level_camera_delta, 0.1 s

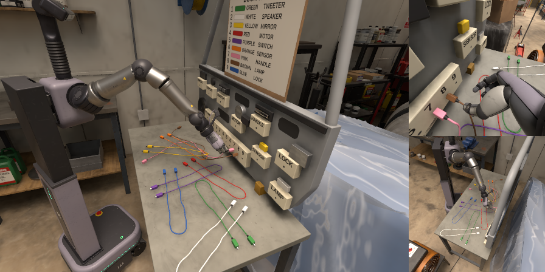R 115 515 830, 52 73 44, 38 26 -89, 16, tips 12 19 104, 13 59 105, 6 36 61, -8 34 55. Base. Camera 673, 1 48 88, 100 -3 0

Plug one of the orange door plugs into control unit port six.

R499500499500500500499t500500500i500499500m500500501r500500500 B500500500
